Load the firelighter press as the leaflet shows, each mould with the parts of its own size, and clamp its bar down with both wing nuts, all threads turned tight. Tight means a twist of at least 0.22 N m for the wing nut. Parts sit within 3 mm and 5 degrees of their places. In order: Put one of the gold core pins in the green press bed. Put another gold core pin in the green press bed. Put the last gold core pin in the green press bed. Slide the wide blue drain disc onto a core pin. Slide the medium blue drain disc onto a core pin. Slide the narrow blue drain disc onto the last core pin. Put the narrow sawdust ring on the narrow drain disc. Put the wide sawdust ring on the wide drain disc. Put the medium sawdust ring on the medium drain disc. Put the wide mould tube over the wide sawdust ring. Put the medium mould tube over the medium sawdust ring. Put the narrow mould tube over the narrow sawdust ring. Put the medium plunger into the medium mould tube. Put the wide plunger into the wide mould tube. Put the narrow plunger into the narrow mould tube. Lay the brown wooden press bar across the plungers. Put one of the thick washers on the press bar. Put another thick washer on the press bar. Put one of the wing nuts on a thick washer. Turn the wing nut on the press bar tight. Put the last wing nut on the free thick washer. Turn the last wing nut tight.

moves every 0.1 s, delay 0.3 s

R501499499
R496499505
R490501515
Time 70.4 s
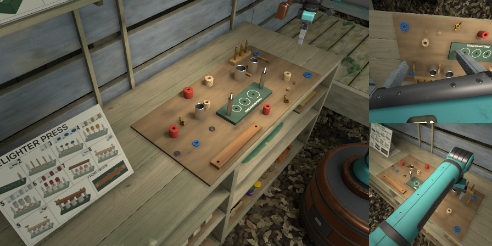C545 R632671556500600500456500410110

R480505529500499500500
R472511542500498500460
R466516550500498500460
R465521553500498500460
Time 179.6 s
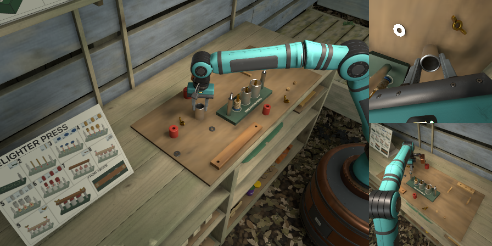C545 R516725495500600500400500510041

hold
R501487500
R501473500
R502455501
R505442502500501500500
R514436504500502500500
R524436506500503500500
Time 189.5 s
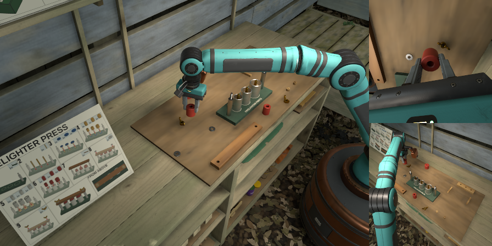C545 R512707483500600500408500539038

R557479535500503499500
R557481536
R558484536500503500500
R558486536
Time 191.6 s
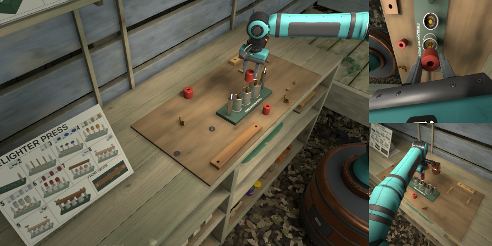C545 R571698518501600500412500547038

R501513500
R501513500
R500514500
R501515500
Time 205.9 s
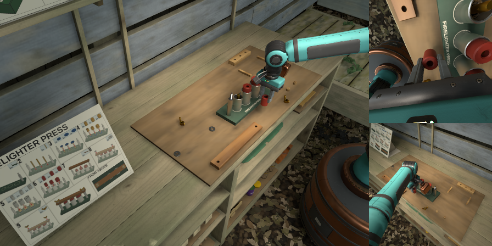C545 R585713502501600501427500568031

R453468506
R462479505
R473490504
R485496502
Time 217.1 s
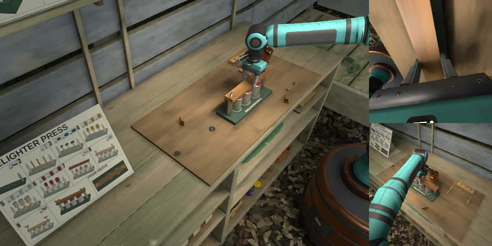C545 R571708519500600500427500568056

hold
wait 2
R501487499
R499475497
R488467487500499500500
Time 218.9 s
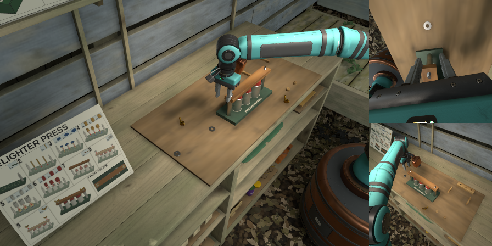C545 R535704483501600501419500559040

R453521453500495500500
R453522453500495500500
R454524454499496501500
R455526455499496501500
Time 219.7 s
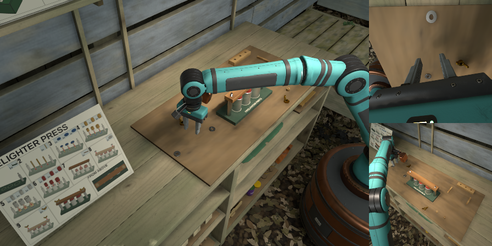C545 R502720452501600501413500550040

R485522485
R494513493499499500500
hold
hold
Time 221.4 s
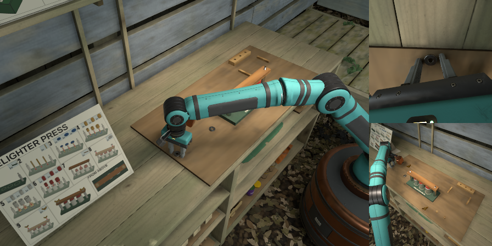C545 R491737441500600500412500547036

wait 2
R502488501
R504477503500499500500
R512462511500498500500
R521455520500497501500
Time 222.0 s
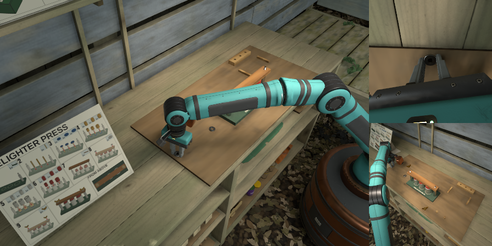C545 R491736441500600500412500547026

R531453529500496500500
R537456534500495500500
R540461538500494500500
R542465540500494500500
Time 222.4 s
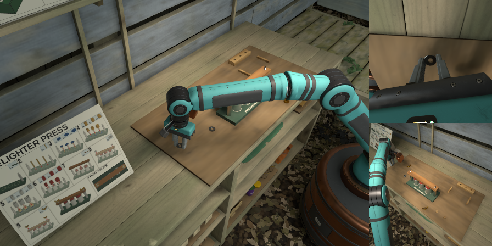C545 R497724446500600500410500544026

R544467541500494500500
R544469542500494500500
R545471542501494500500
R545473543501494500500
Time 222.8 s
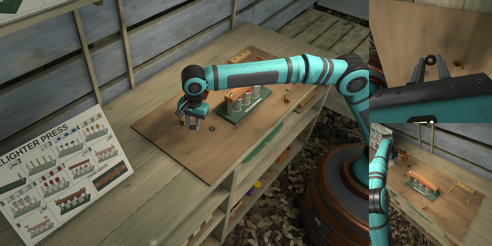C545 R510712459500600500407500538026

R546474543501494500500
R546476544500495500500
R547477544500495500500
R547479544500495499500
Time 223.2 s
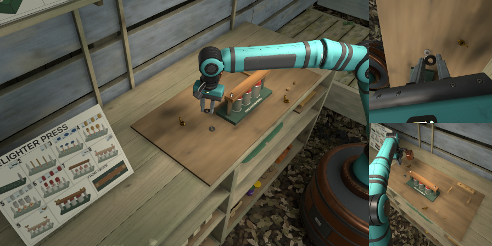C545 R525703473500600500405500531026

R544482541500495499500
R540487537501496500500
R531493529501497500500
R522498520
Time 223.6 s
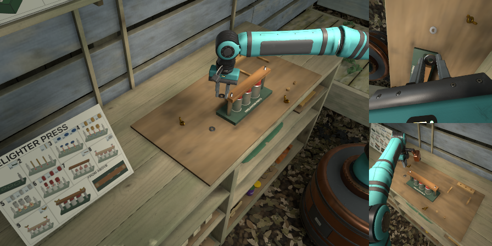C545 R541696488500600500403500525026

R513500511
hold
hold
hold
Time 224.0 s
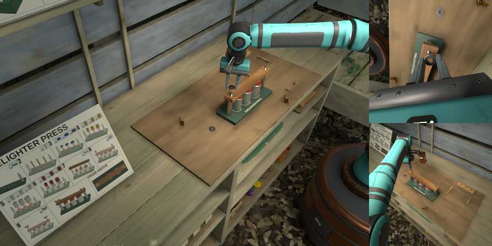C545 R549695496500600500403500523026

hold
R500506498
R499512495
R499516495
R500514497
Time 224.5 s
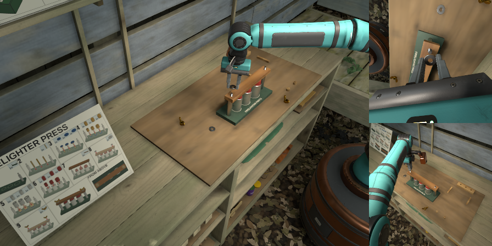C545 R549695496500600501403500523026

R501511499
R502510500
R502510501
R501509501
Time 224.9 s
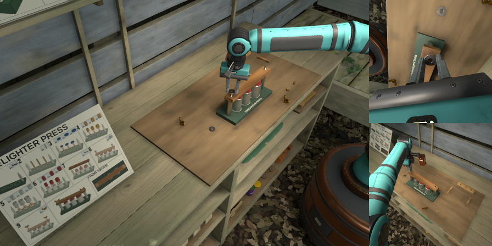C545 R549701494500600501403500523026

R501506501
hold
hold
hold
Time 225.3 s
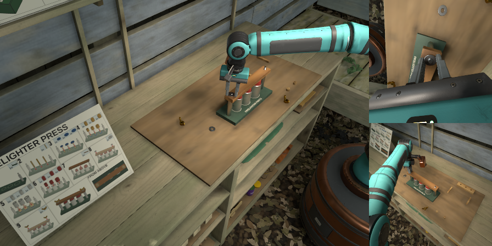C545 R549704495500600501403500523026

R501499500500500500514
hold
hold
hold
hold
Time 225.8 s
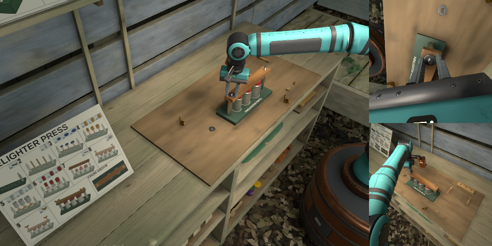C545 R549704494500600501403500523040

hold
R500489500500499500500
R497482497500498500500
R486488486500495500500
R475503475500493500500
R468524468499491500500
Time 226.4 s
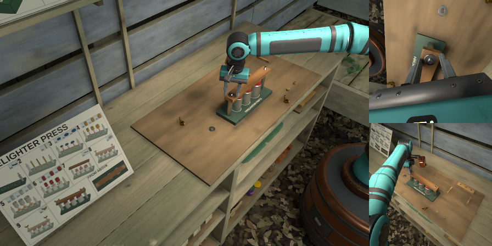C545 R548702494500600501402500522040

R467537468499489500500
R470546471500489500500
R501500500500500501500
hold
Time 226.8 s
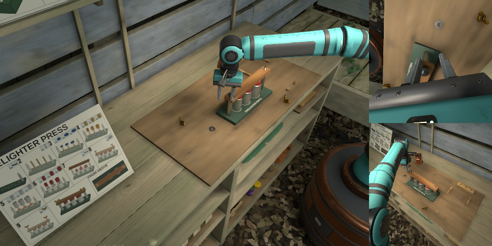C545 R541704487502600501401501514040

hold
R501499500
hold
R499498499499499501500
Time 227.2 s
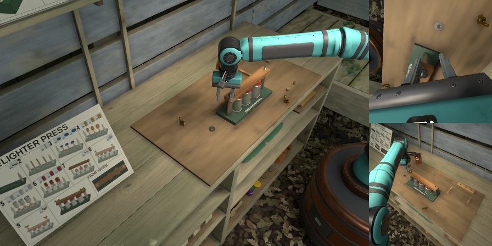C545 R541705487501600501401501514040

R492495492498496502500
R485496485498493502500
R478507478499488502500
R475523476499485501500
R478540479500482501500
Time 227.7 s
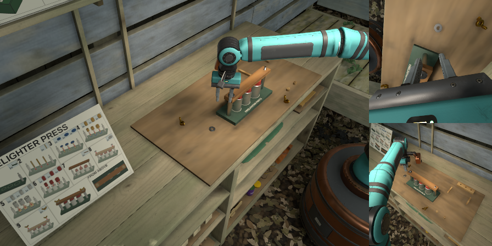C545 R538704484500600500401500510040

R484549485500483501500
R491552490500486501500
R495549494500491501500
R498540497
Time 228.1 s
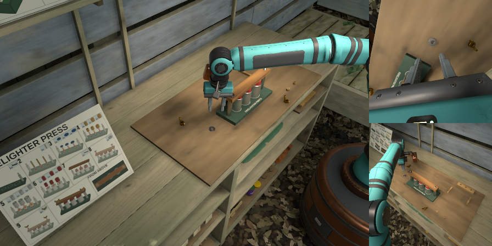C545 R530717477499600500401499489040

R500528499
R501514500
hold
hold
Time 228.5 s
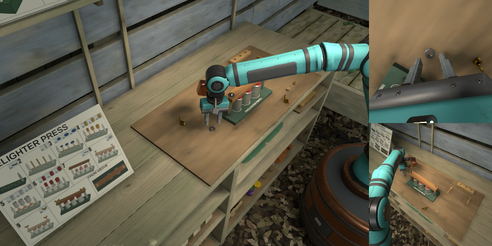C545 R529731476499600500401499483040

hold
R501500501
R501505501
R501510501
R501512500
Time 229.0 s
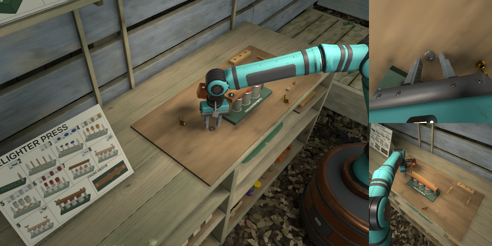C545 R529732476499600500401499483040

R501511500
R501507500
hold
hold
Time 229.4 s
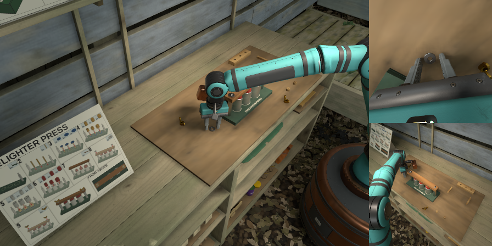C545 R529736476499600500401499484040

R501499500500500500477
hold
hold
hold
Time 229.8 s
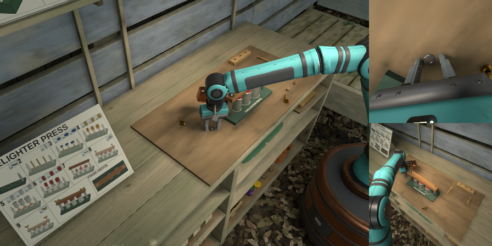C545 R529737476499600500401499484034

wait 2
R502487501
R502473501
R502453501
R502439501
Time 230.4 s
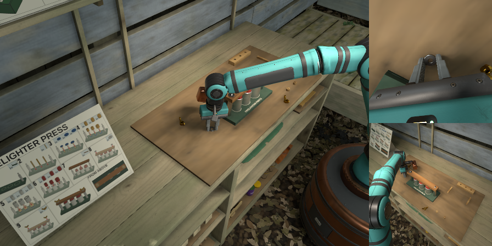C545 R529736476499600500401499484026

R502431502
R505430504
R515438515
R527447528
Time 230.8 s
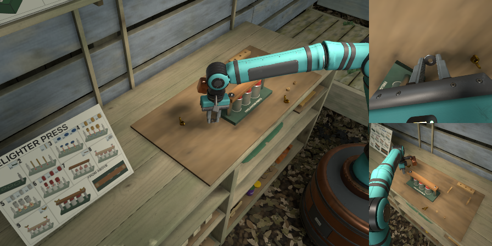C545 R529716476499600500401499484026

R538459540
R544468546
R547476549
R548481550
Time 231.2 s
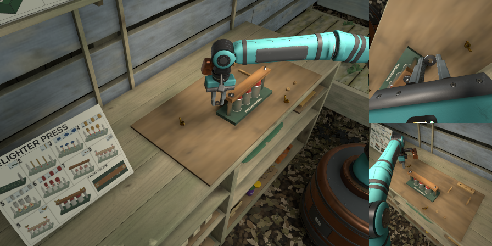C545 R536700483499600499401499484026

R549485551
R549488552
R550491552
R550493552
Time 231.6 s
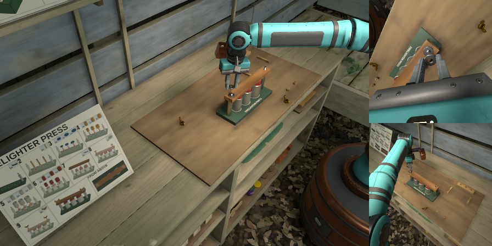C545 R552693500499600499401499484026

R550495552
R549498552
R549501552
R549504551
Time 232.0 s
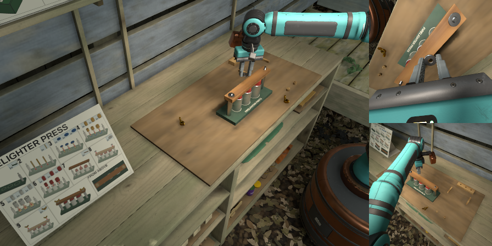C545 R570691519499600499401499484026

R546507549
R542509544
R533509534
R524508524
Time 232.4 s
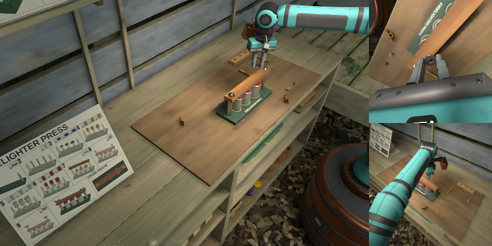C545 R584692535499600499401498484026

R513505513
hold
R502500501
hold
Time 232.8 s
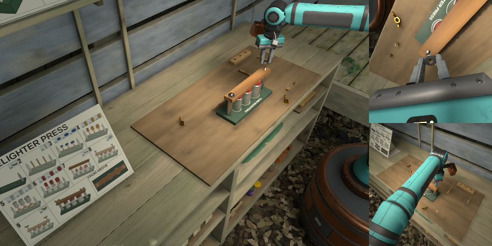C545 R593696544499600499401499484026

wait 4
R500498499
hold
hold
R501499499
hold
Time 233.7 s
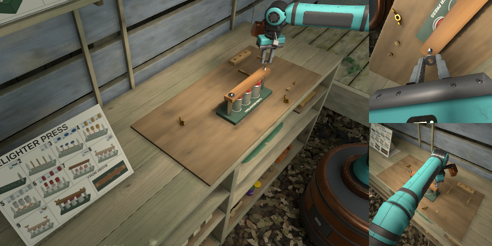C545 R594696545499600500401499484026

hold
R501505495
R501511492
R502513492
R501512495
R501510498
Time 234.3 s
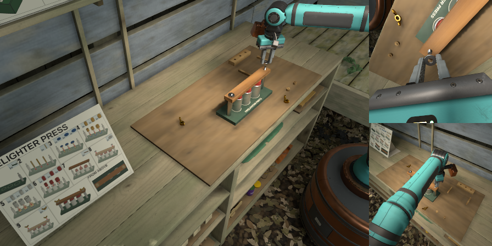C545 R594697544499600500401499484026

R501510499
R501510500
R501510499
hold
